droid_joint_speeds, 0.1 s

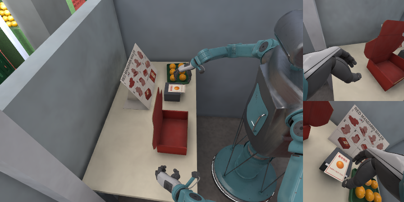R joints 36 55 -29 123 32 -80 50, 510 -304 136, 11 0 -99, 99 -12 11, 71, tips 15 4 124, 21 89 125, 4 90 126. L joints 36 59 -19 87 101 -58 9, 543 326 164, -6 -71 -70, -100 9 0, 31, tips 15 -24 124, 21 -70 125, 5 -70 125. Torso joints 278. Base. Camera 498 624 952, 17 -65 -74, -98 -15 -10

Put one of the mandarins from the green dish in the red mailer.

[-0.17, 0.42, 0.17, -0.34, 0.11, 0.14, 0.40, 0.26, 0.000, 0.000, 0.000, 0.000, 0.000, 0.000, 0.000, 0.000, 0.000, 0.01, 0.00, 0.00, 0.00, 0.00, -0.01, 0.01, 0.68, 0.000, 0.000, 0.000, 0.000, 0.000, 0.000, 0.000, 0.000, 0.000, -0.004, 0.000, 0.000, 0.00]
